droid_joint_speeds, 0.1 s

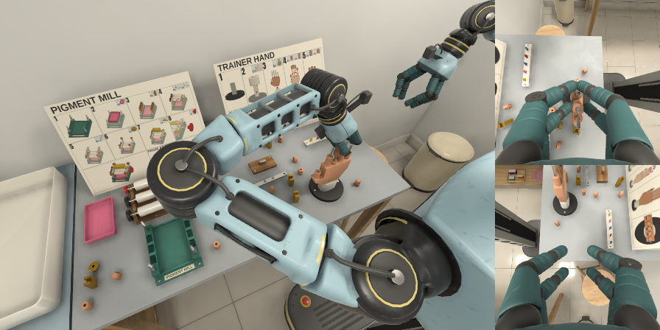R joints 88 79 -71 115 -59 87 -140, 404 -242 237, 1 50 -87, 100 -2 0, 26, tips 18 -21 131, 19 21 131, -19 21 131, -19 -21 131. L joints 106 45 -93 124 -67 61 -105, 355 6 211, -4 -50 -86, -100 3 2, 0, tips 19 5 130, 19 -8 130, -19 -14 131, -19 16 131. Torso joints 667. Base. Camera 60 401 676, 57 -23 -79, -41 -91 -3

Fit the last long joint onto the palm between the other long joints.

[-0.01, 0.01, -0.01, 0.01, -0.01, -0.02, -0.01, 0.76, 0.000, 0.000, 0.000, 0.000, 0.000, 0.000, 0.000, 0.000, 0.000, 0.000, 0.000, 0.000, 0.00, -0.01, -0.16, 0.02, -0.08, -0.13, -0.02, 1.00, 0.000, 0.000, 0.000, 0.000, 0.000, 0.000, 0.000, 0.000, 0.000, 0.000, 0.000, 0.000, 0.006, 0.000, 0.000, 0.00]
